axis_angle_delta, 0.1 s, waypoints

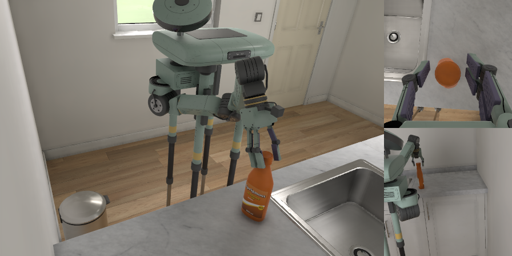R 216 673 218, -3 50 -86, 100 6 0, 62. Camera 747 1144 679, -45 -75 -49, -87 48 7

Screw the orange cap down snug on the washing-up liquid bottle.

position: -0.3 -0.1 0.0; rotation: -0.02 0.00 1.00 27.0
